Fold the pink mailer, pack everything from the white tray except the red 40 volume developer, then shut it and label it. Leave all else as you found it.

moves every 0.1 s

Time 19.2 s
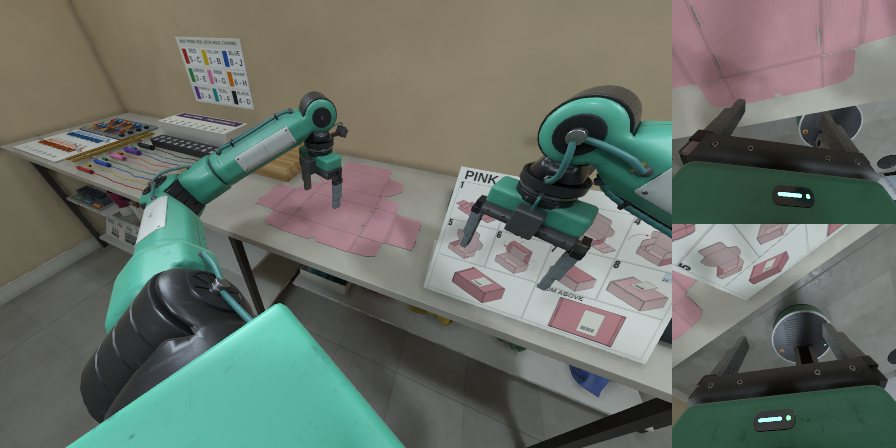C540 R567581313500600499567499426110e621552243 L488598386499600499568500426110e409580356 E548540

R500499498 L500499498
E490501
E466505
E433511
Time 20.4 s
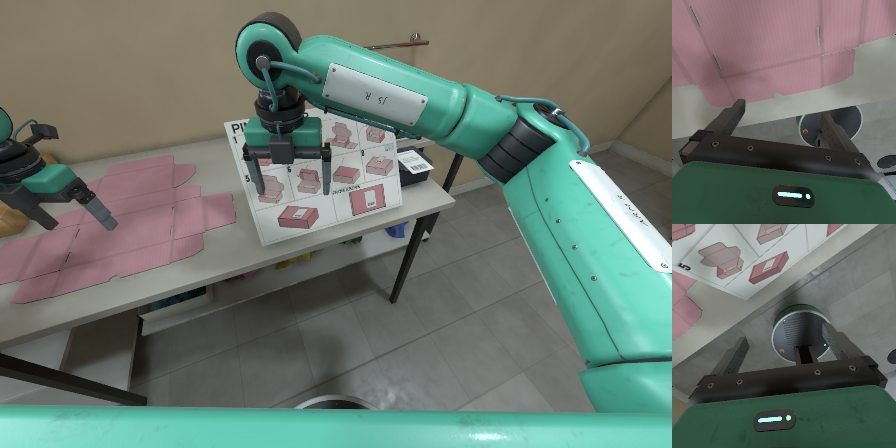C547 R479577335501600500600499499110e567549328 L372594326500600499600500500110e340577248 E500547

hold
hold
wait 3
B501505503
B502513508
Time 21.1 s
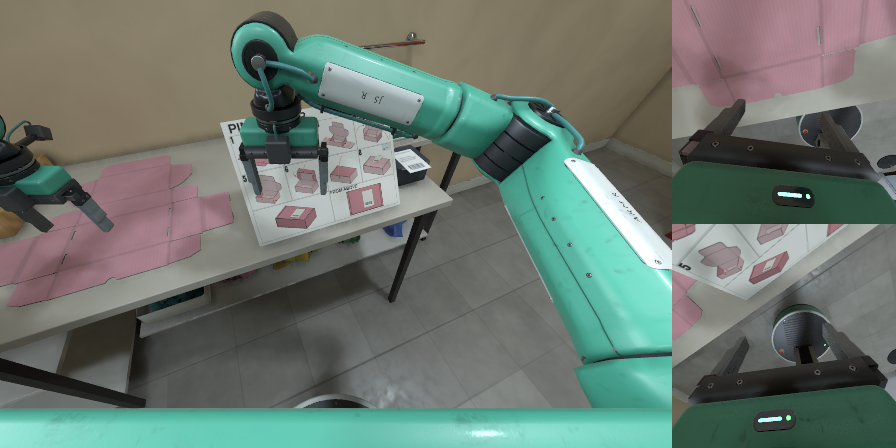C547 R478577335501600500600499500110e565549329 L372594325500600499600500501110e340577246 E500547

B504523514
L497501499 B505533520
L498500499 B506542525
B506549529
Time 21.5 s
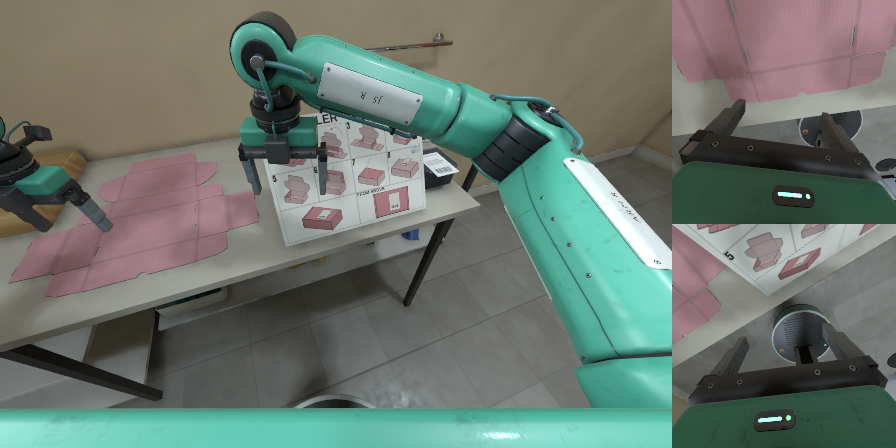C548 R478578335500600499600500500110e565549328 L371594325500600499600500501110e339577246 E500547

B507555533
B508561537
B509565540
B509568541
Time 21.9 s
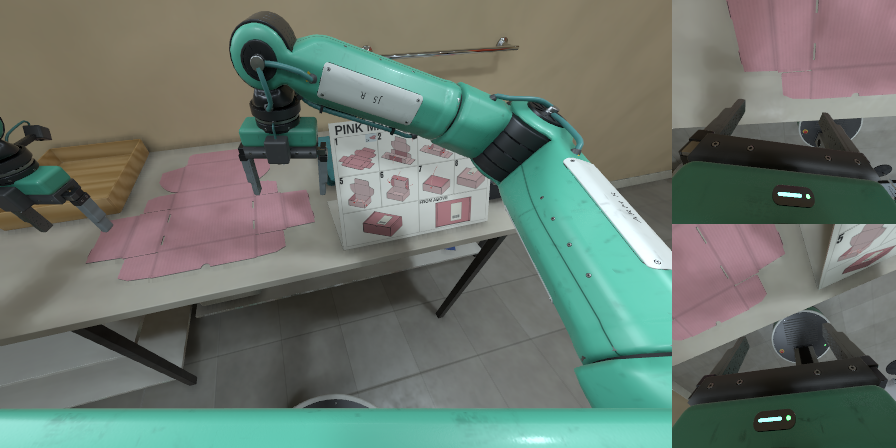C547 R478577335500600500600500500110e560549330 L371594325500600499600500501110e336577245 E500547

B509569542
B508569542
B508567541
B508564538
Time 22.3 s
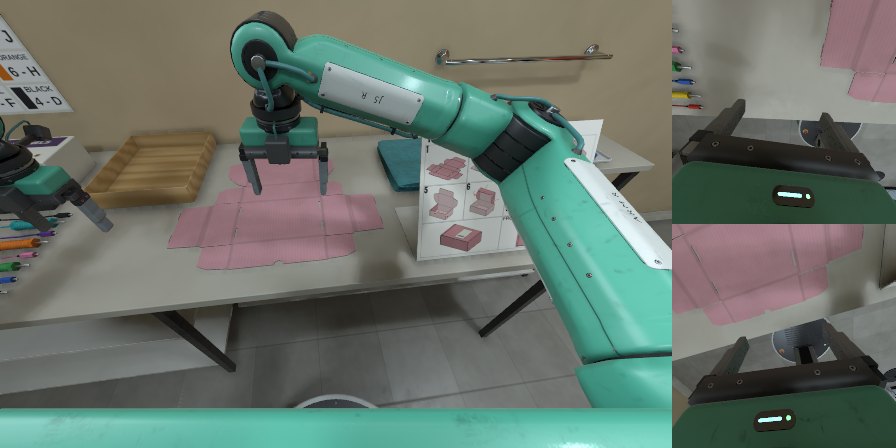C548 R478578335501600499600499500110e561549330 L372594325500600499600500501110e336577244 E500547

B508559536
B508554533
B507547529
B506539523
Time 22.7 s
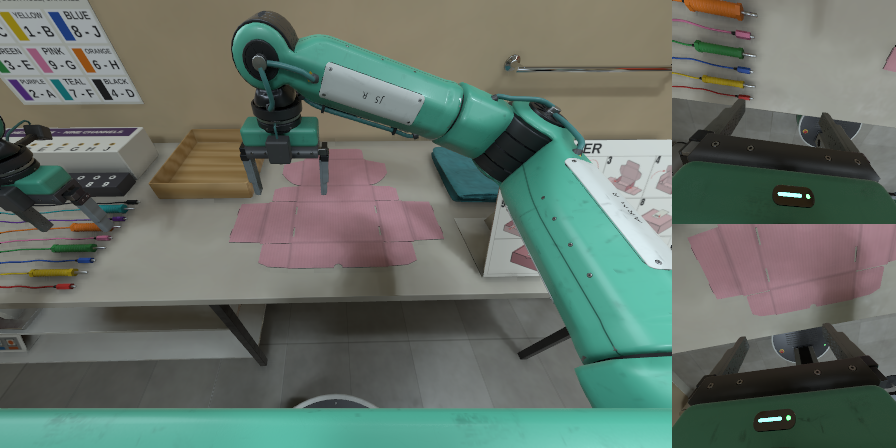C548 R478578335501600499600499500110e567549328 L372595325500600499600500501110e341577247 E500547

B504529518
B503520513
B501511507
hold
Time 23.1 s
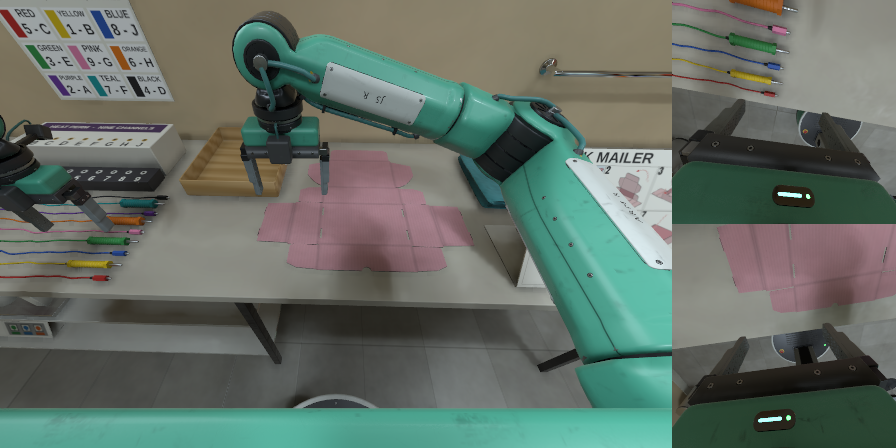C547 R479577335501600500600499500110e568549328 L372594325500600499600500501110e341577247 E500547

hold
hold
hold
hold
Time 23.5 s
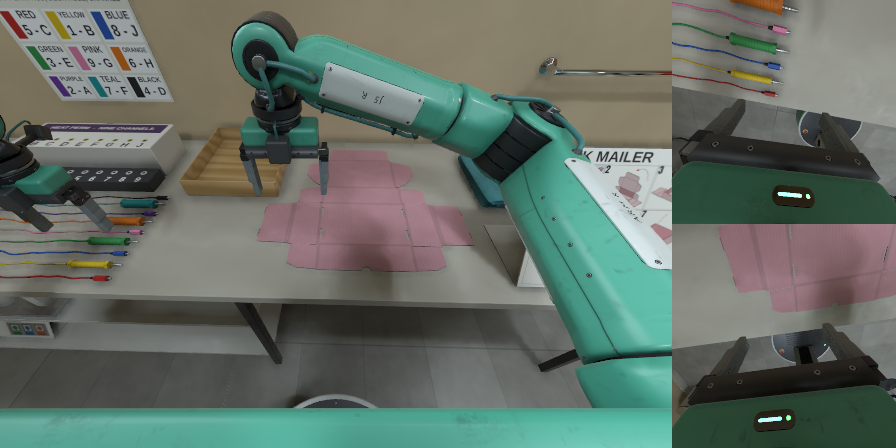C547 R478577335501600499600499500110e566549328 L372594325500600499600500501110e340577247 E500547

hold
R501499497499500501500
R500500495497501502500e501500500
R497501492495501504500e501500500
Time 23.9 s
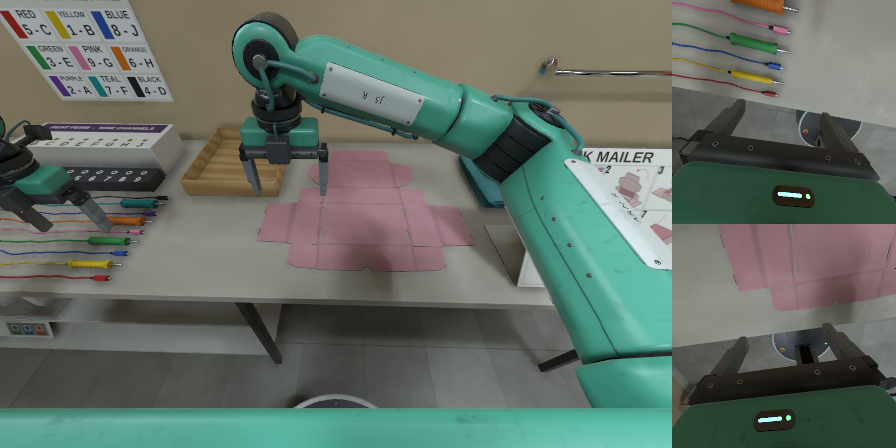C547 R478578335500600498600500500110e567549328 L372594325500600499600500501110e340577247 E500547

R495501489493501505500e502500500
R493501486491502506500e504500500
R492500484489503508500e508497499
R491499482487504509500e508498499
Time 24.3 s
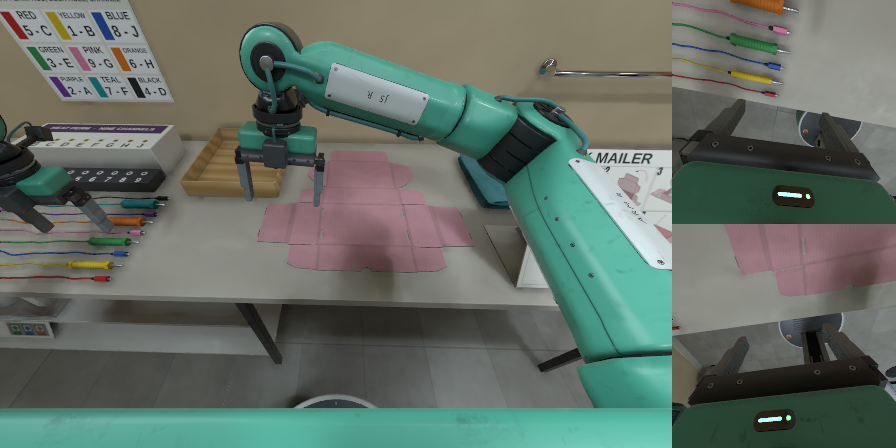C547 R474579329490598485599509496110e569548328 L372595325500600499600500501110e340577247 E500547

R489496480485505510500e509500499
R487493478482507511500e509499499
R486490476480508512500e510500499
R485484477478510513500e513498498
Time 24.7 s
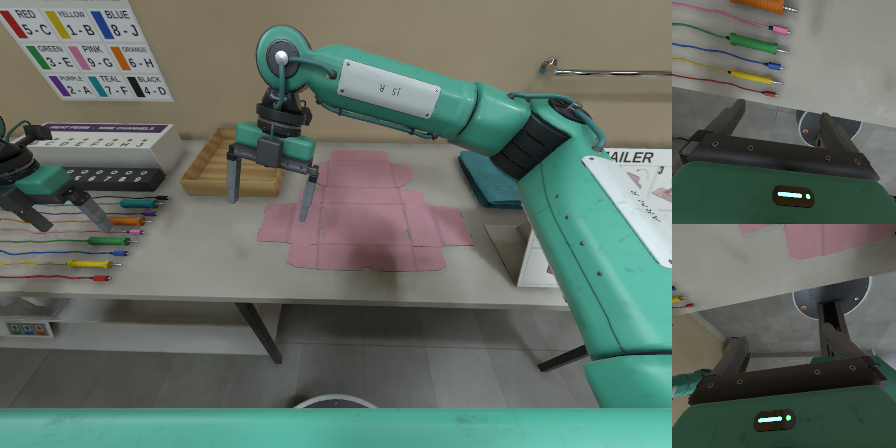C547 R470577322476591467597520485110e573547328 L372594325500600499600500501110e340577247 E500547

R484479479476513513500e513499498
R483474483474515513500e513499498
R482469488472517513500e513500498
R482464495469520513500e516499497
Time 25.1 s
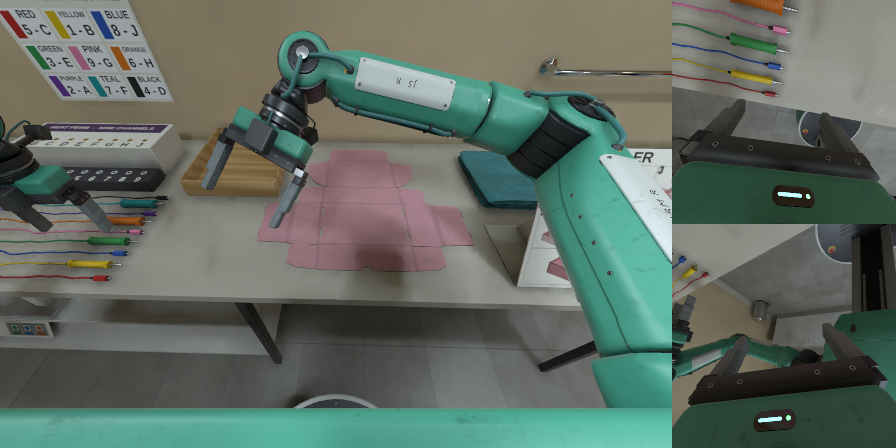C547 R461566314449564443585527454110e579546327 L372594325500600499600500501110e340577247 E500547

R483461504467522512500e518499496
R485459515466524511500e517499496
R487459526465526510500e517501496
R490460537463528509500e519500495
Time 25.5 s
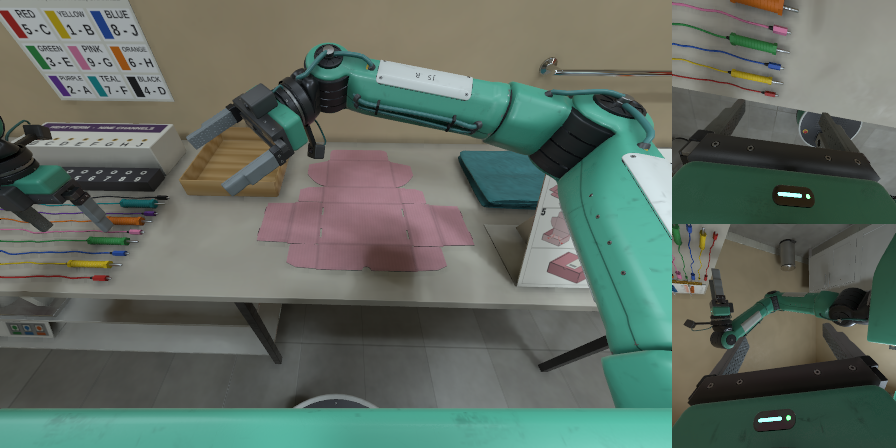C547 R454549320421526444559506420110e586545325 L372594325500600499600500501110e340577247 E500547

R495465549461530507500e518500495
R501472559460531506500e519499494
R508481567460531504500e518500494
R516493573459532503500e517500494
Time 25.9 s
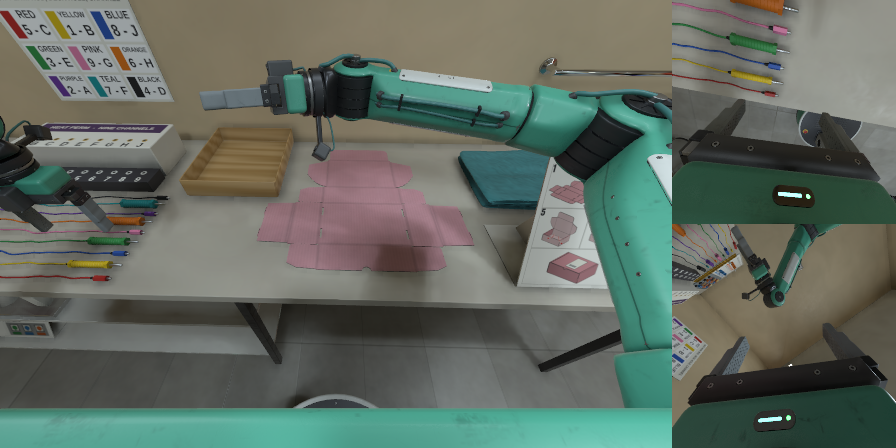C547 R453538344402495478522459411110e594543322 L372594325500600499600500501110e340577247 E500547

R523505576458532502500e519501493
R531517575457532500500e518500493
R538529570457531499500e518499492
R545539562457530498500
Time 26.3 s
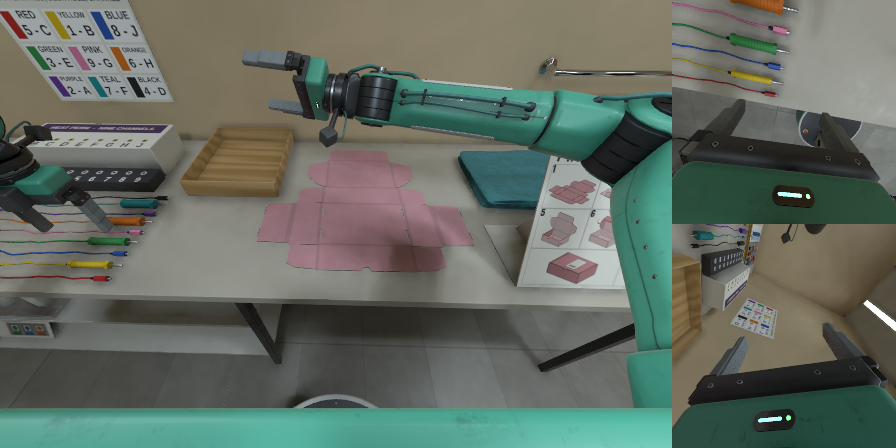C547 R465544375404497527489414450110e602543319 L372594325500600499600500501110e340577246 E500547

R550549553457529496500
R554554542458528496500e516499492
R556558530460526495500e515499492
R557560517461524494500e516500491
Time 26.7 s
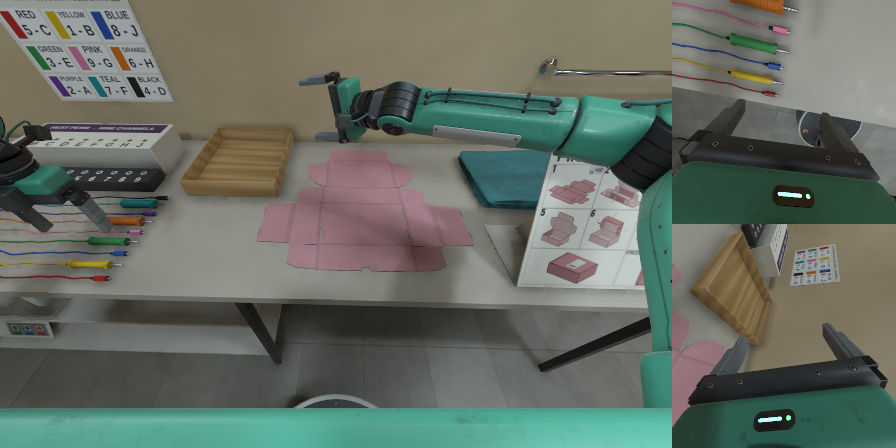C547 R487567393422528556476404516110e610543315 L371594325500600499600500501110e340577246 E500547

R556557505462522494500
R553553494463520495500
R550548486465518495500e513497491
R547544480467515495500e511497492
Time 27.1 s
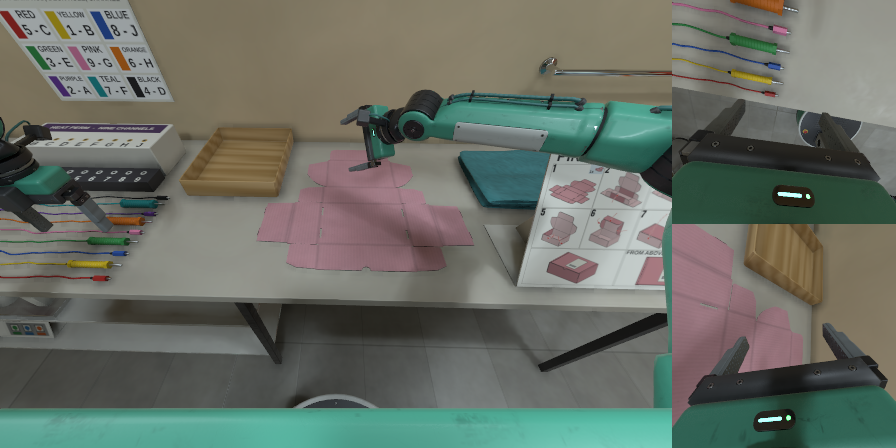C547 R506588394440560553481425563110e616542311 L371594325500600499600500501110e340577246 E500547

R544537475469513495500e511498492
R540530472471511496500e511500492
R534524471474509497500e510502493
R528518471477508497500e508501494
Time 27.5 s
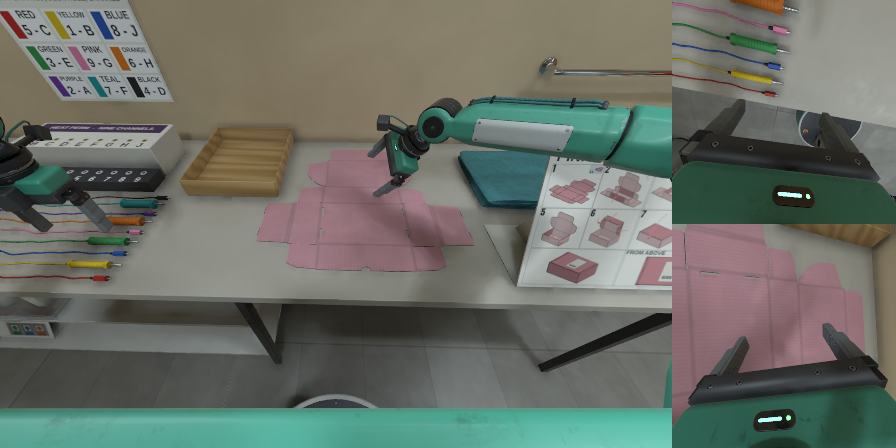C547 R524603383452582531493461592110e622542307 L371594325500600499600500501110e340577246 E500547

R523514472480506498500e507502495
R519510475482504499500e506500495
R516507479485503499500
R512504483488503499500
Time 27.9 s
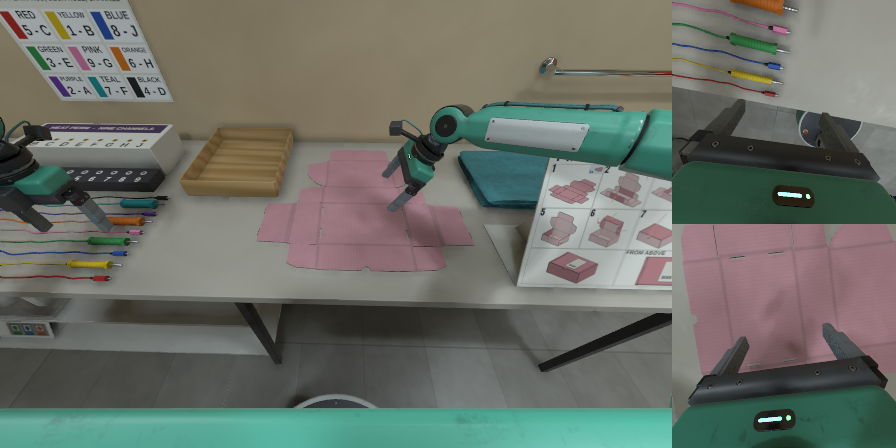C547 R534609371456589509501491600110e625541304 L371594325500600499600500501110e340577247 E500547

R509503486491502500500
R506501491494501500500
R503500495
hold
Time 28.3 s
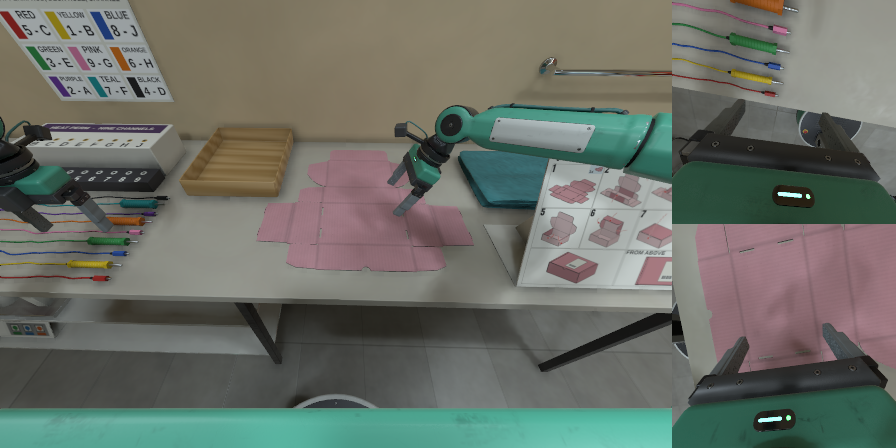C547 R536610367456590501503500600110e627542303 L371594325500600499600500501110e340577247 E500547

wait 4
R501499499
hold
hold
R497502499500500500493 L508500498500503500500e500498502
R491507499500500500477 L516501497501506501497e499494501
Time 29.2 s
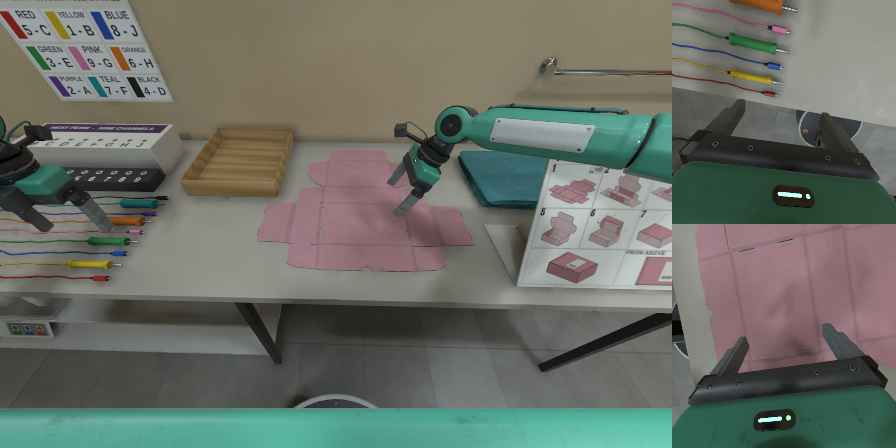C547 R536610367456590501503500600110e626542304 L372594325500600499600500500110e340576247 E500547

R485515499 L528502495502509501500e500494504
R481520500500500500486 L538504494502513501500e502498510
R478524500 L549506493502518502500e504497518
R479525500500500500497 L557507493502520502495e505498524
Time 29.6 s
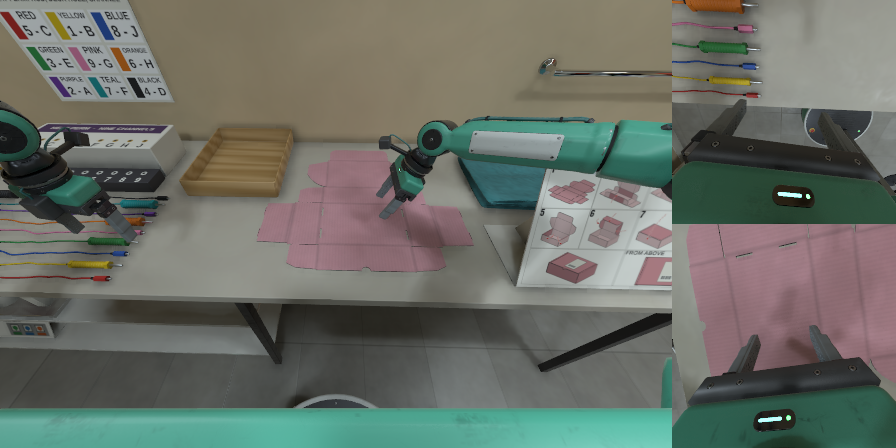C547 R529617368456590501503501600074e621545309 L384596324498600501599502484107e340574250 E500547

R485522500 L560507492502521502500e507500529
R491518499 L561507491503522502497e511503535
R495512499 L562507491503522502500e514501540
R498507499 L562507492503522502500e517497544
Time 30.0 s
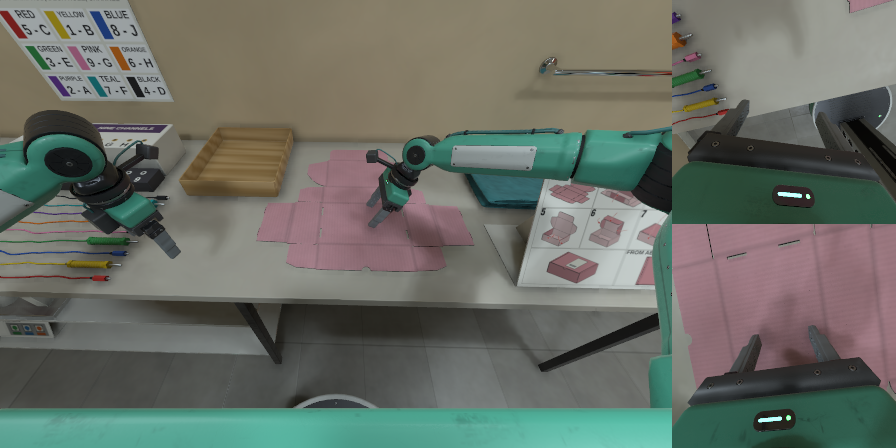C547 R523626368456590501503501600071e617548312 L412600320495600506587507451099e344573264 E500547

R500502499 L562506492502522502500e521492548
L562507492502522502495e525490550
L562507492502522501500e530491551
L562507492503522501497e536493552
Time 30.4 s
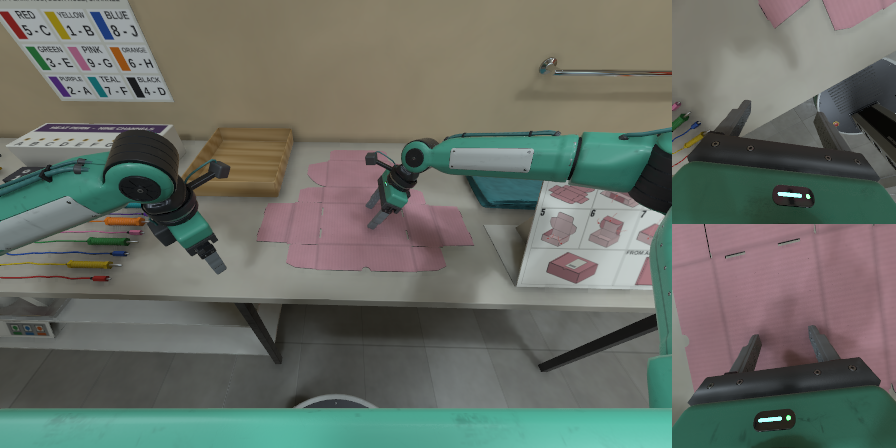C547 R523627367456590501503500600071e616549312 L435603318495599511570512429094e354570284 E500547

L562507492503522502500e542486553
L562507492503522502497e547486551
L562507492502521502500
L562507491502521501500e558497544
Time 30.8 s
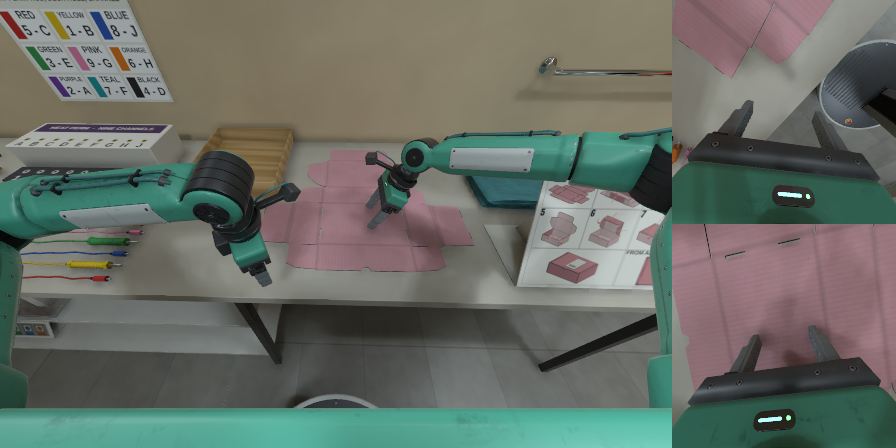C548 R523627367456590501503500600071e616549312 L464607314496598517540517410088e374566306 E500547

L561507491502522501500e559496538
R500499499 L560507491503522502495e561498534
Re498500501 L558511492503519502500
L554515492502516501500
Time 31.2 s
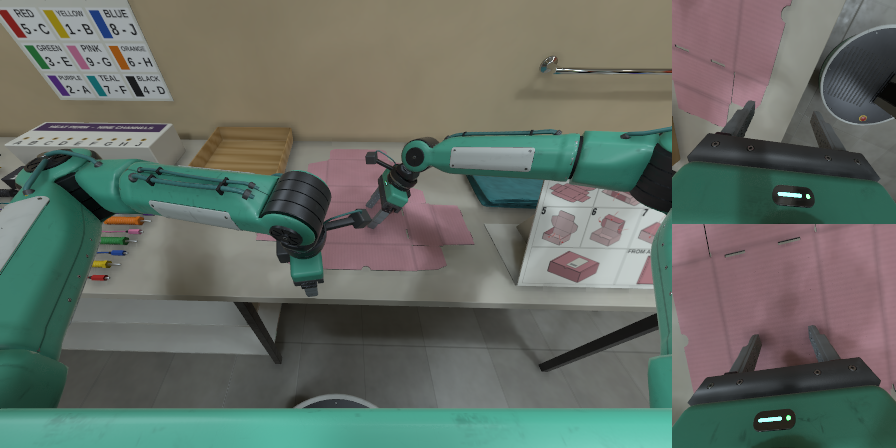C548 R523627367456590501503501600071e616548312 L489610311498598521510521403083e400564321 E500547

L543518493501511500500
L532525494501507500497
L520525497
L510523498500501499500
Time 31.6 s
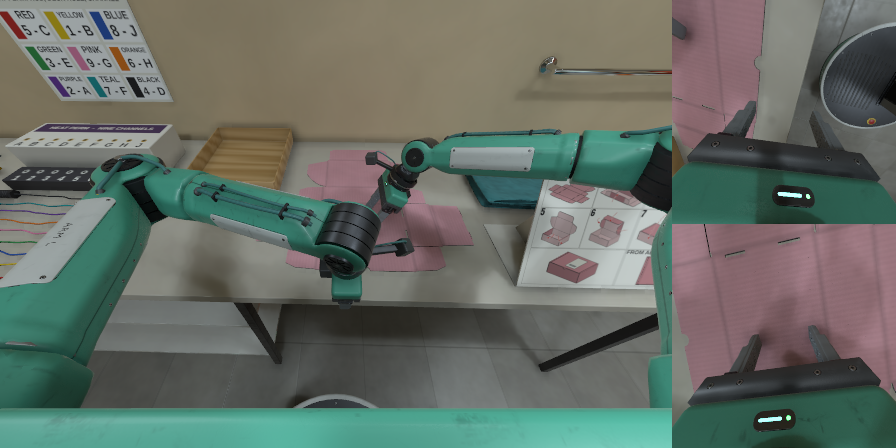C548 R522627367456590501503500600071e616548312 L504620309499597523498523403080e416569325 E500547

L503516499
L500509499
L499503499
hold
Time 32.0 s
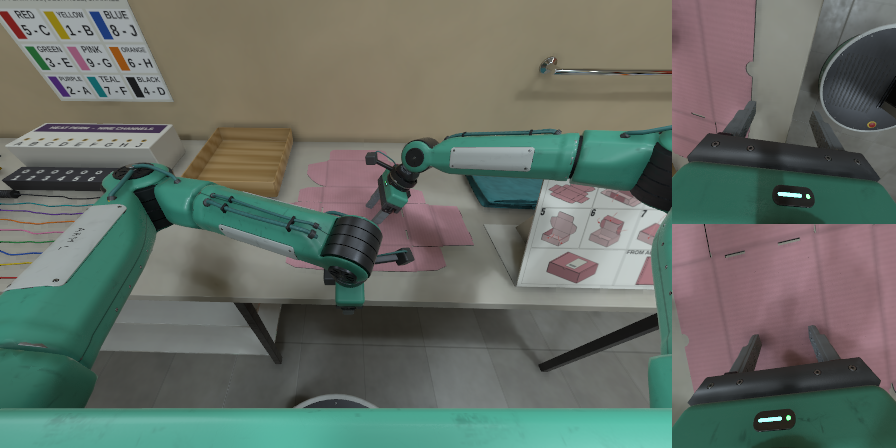C548 R522627367456590501503500600071e616548312 L505625309500597522499522403080e416573325 E500547

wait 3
R499499499
R498499499 L499498499
hold
hold
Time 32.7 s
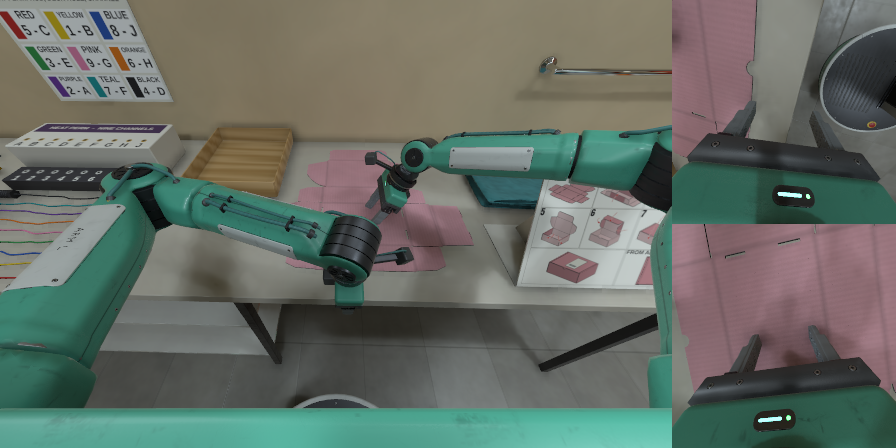C548 R522627367456590501503500600071e616548312 L504625309500597522499522403080e416573325 E500547

hold
R499500499
R499503499
R500506499
R500507499
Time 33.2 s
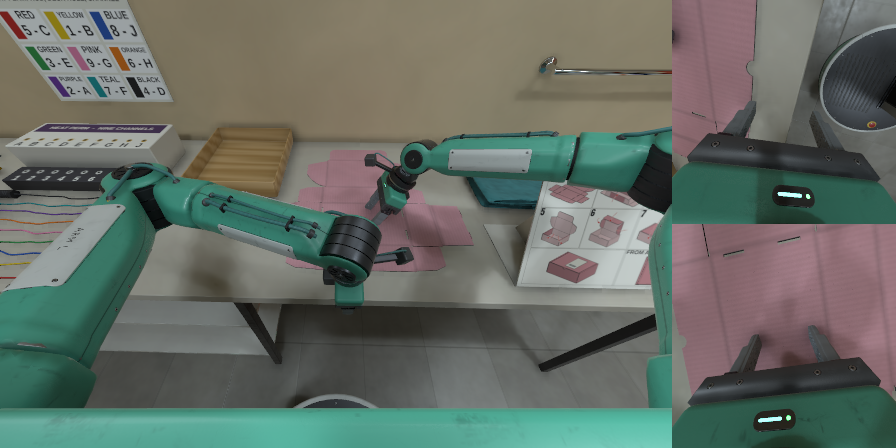C548 R522628367456590501503500600070e615549312 L504625309500597522499522403080e416573325 E500547

R500507499
R500509499
R500510499
hold
R500511497
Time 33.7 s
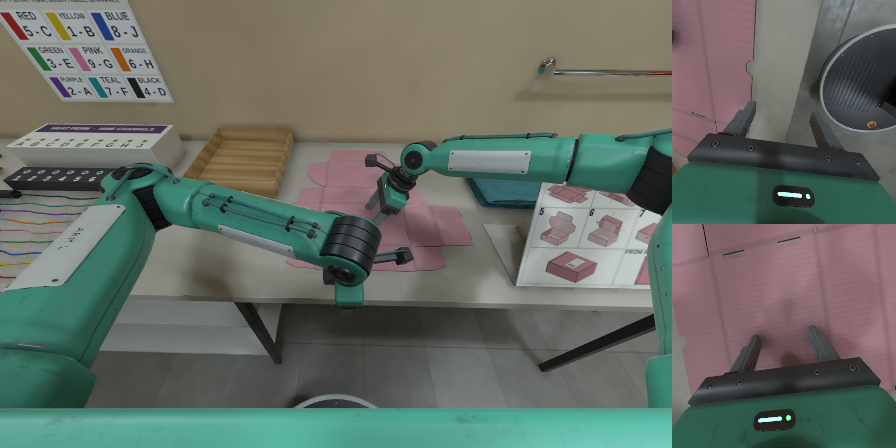C547 R522629368456590501503500600070e616550313 L504625309500597522499522403080e416573326 E500547

R500511492
R499511485
R499511477
R499511472
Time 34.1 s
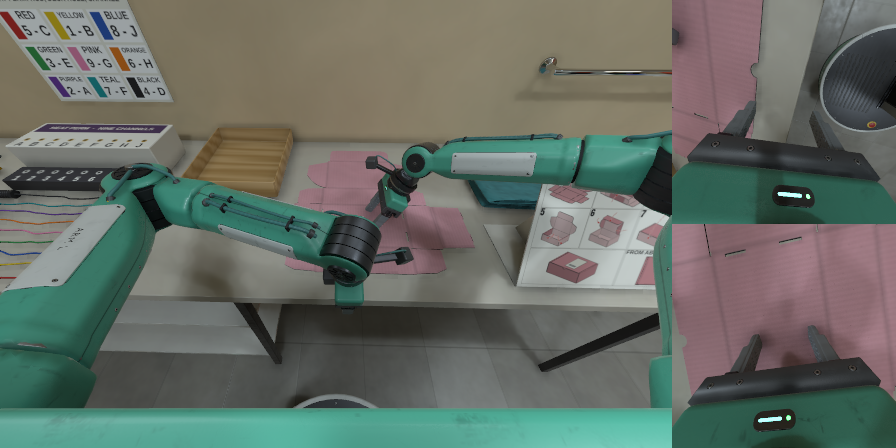C547 R522628365455590502503500600069e617549311 L504625309500597522499522403080e416573325 E500547

R499511471500500499500
R499512471
R499512471
R498511471
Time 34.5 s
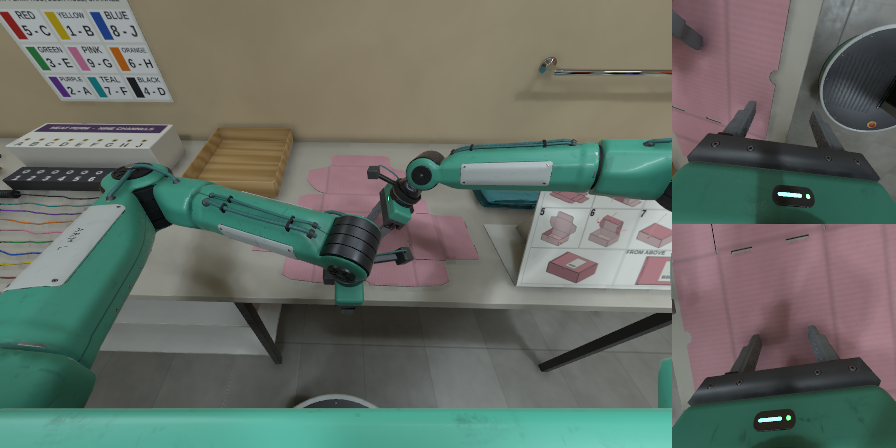C547 R522628356455589502503500600069e622548308 L504625309500597522499522403080e416573325 E500547

R498510472
R499510470
R499512472
R499512474
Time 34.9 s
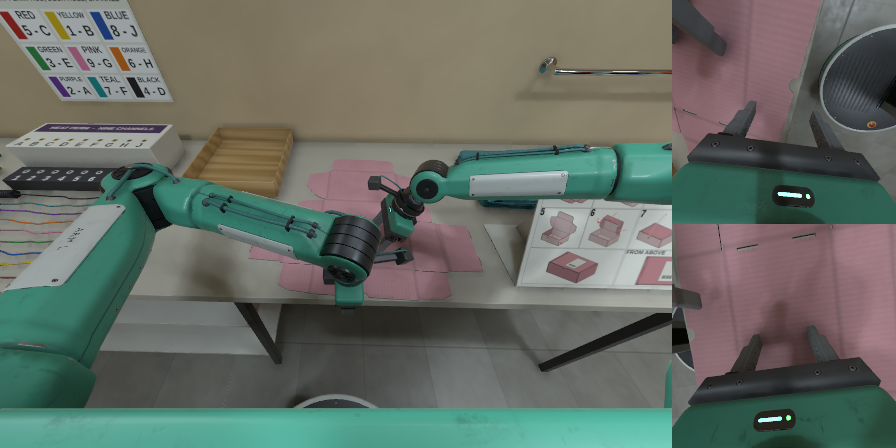C547 R521628345455589502504499600068e624547306 L504625309500597522499522403080e416573326 E500547

R499512477
R499512483
hold
hold
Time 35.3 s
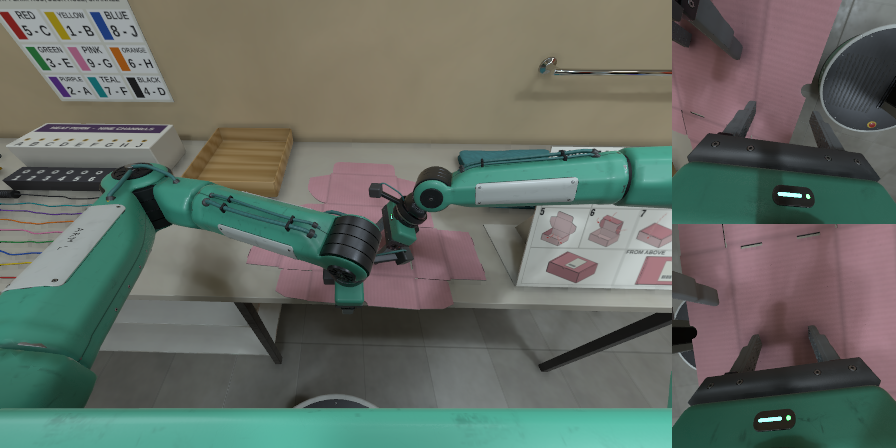C547 R521628340455589502503499600070e626546305 L504625309500597522499522403080e416573326 E500547

hold
L493506505500504500500
L489512510500507500500
L491516510500505500500
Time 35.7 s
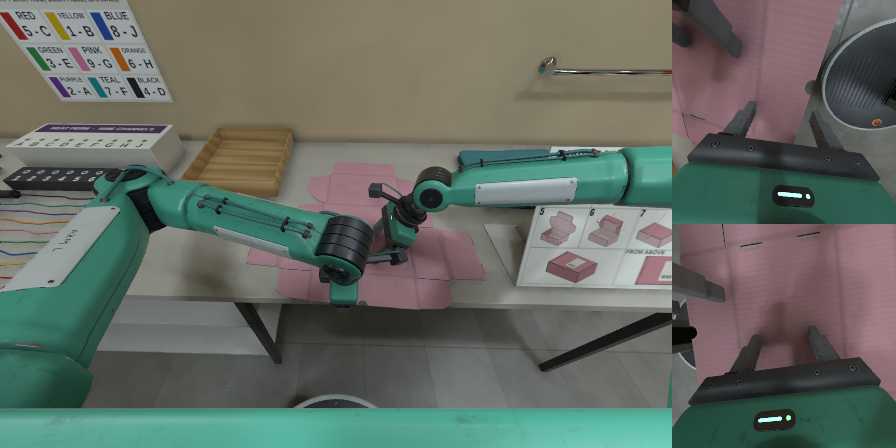C547 R521628340455589502503500600070e626546305 L503627311501597522495522403080e412574325 E500547

R499511494 L496516507
R499510494 L500510508
L500503510
L500501508
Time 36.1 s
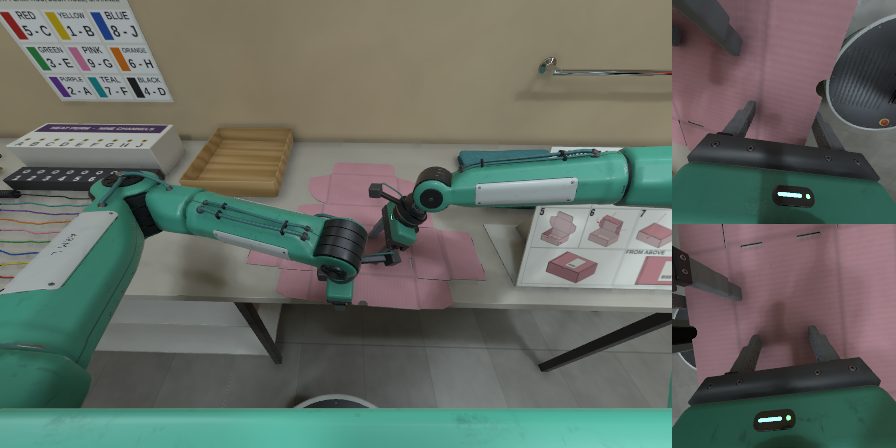C547 R522628340455589502503499600070e626546305 L502632315502598522492522403081e410576324 E500547

L500501506501500500500
hold
hold
L500497504
L500493503500500500500
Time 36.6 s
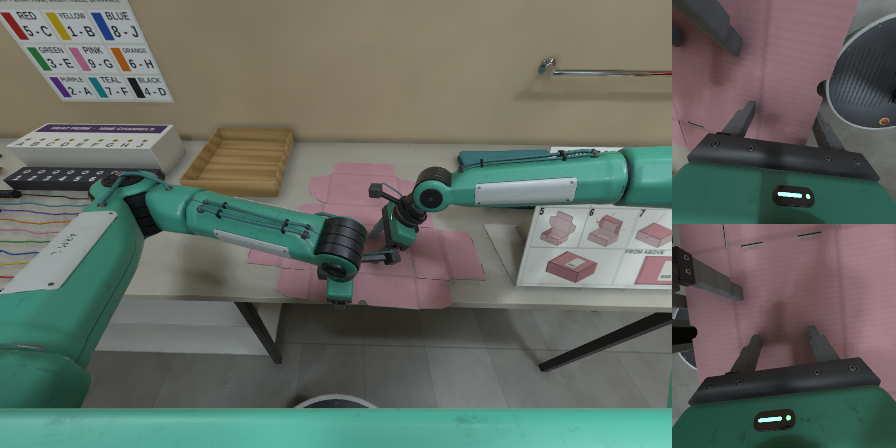C547 R522628341455590502503499600069e626546305 L502631315501598522492522403082e410575324 E500547

L500487503499500500500
L500483505498499500500
L500479508498499500500
L501477512497500500500
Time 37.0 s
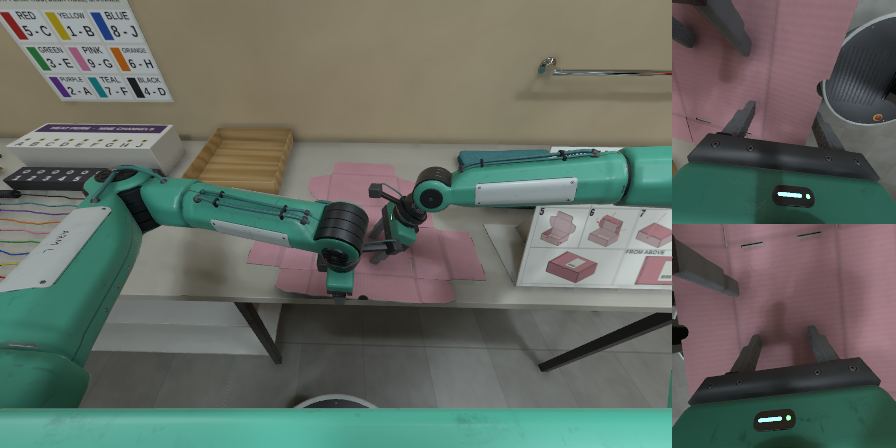C547 R522628340455590502503500600069e626546305 L502625316501598518492518402082e410572324 E500547

L501476518497500500500
L502479524496499500500
L502484531496499500500
L502489534497500500478
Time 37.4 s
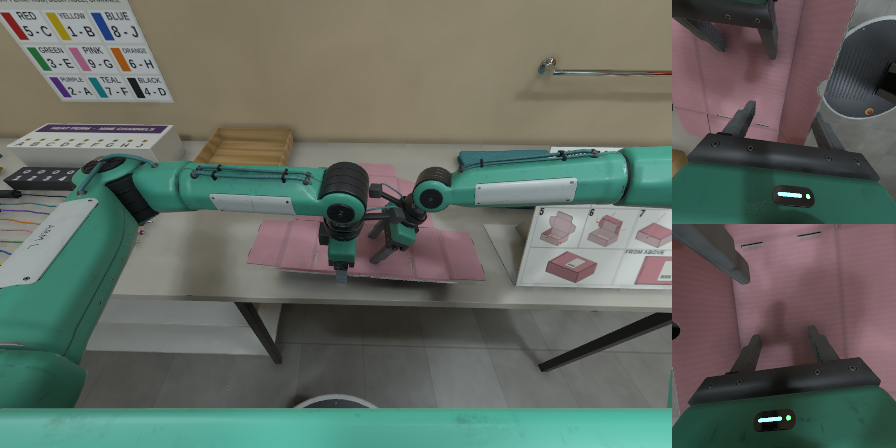C547 R522628341455590502503499600069e626547305 L502617322501599511492511401081e410568325 E500547

R499511495 L501496522498500500500
L500502505498500500460
R499510495 L499506493497500500473
L499508488496500500475
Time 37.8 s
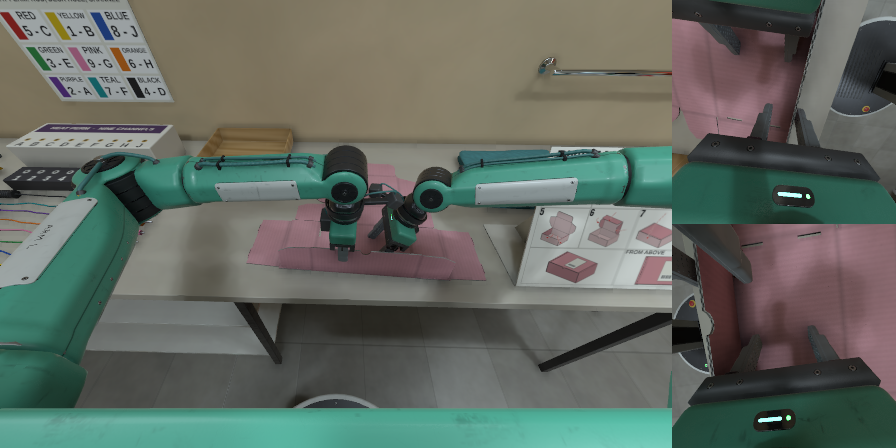C547 R522628340455589502503500600069e626546305 L503617328500600505492505400034e410568325 E500547

L499511486496500500500
L499516488497500500500
L499524493
L499529497e500512498
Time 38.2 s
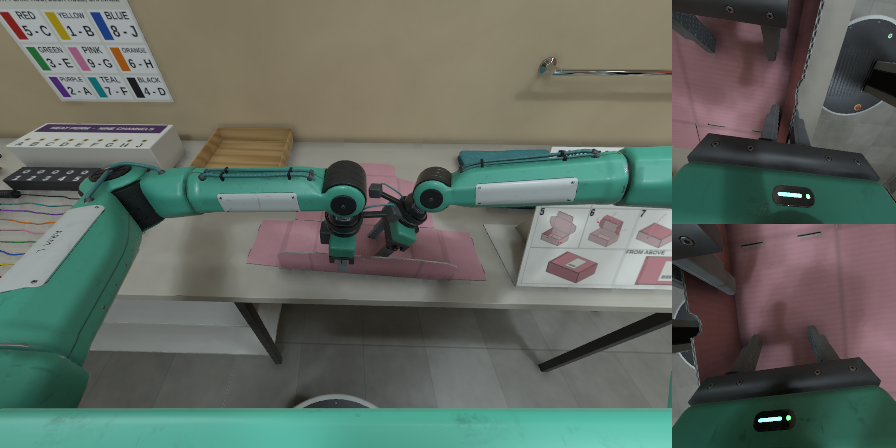C547 R521628340455589502503500600069e626546305 L502622323500600500492500400015e409573324 E500547

L499523499500500500500e500510498
L499514500e501506499
L500506500e500505499
L500503500e500502500
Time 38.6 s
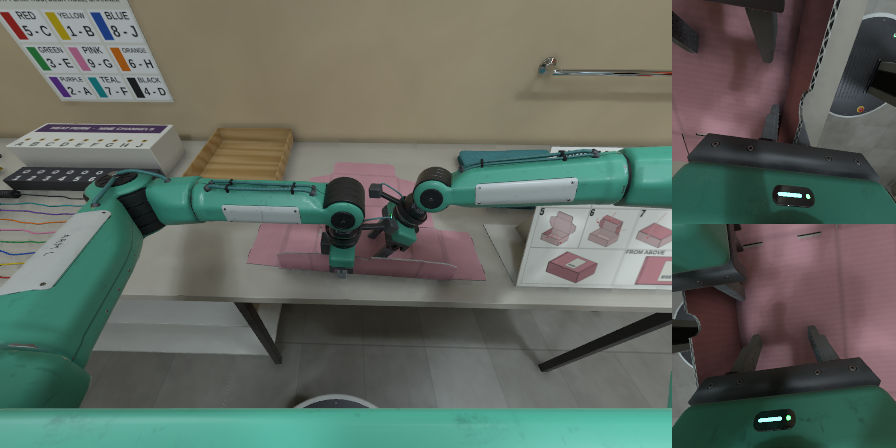C547 R522628340455589502503500600069e626547305 L502630323500600501492501400015e409575324 E500547

L500503500499500500485e501502500
Le501502500
L500503499499500500500
hold
